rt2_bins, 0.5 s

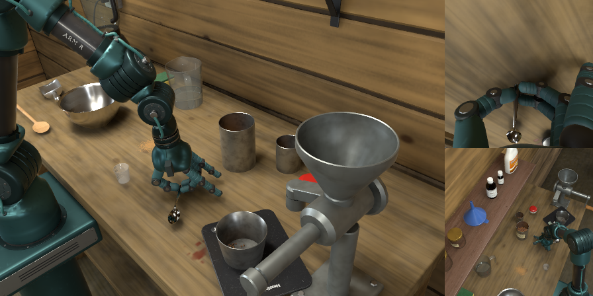R 324 -274 16, 8 -3 -100, 76 -64 8, 2, tips 0 -13 128, 35 92 138, 12 8 131, -12 7 130, -35 92 138. Camera -78 -937 663, 52 63 -57, 74 -67 -7

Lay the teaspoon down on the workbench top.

0 128 127 120 128 128 128 255 128 128 128 128 128 128 128 128 128 128 128 128 128 128 128
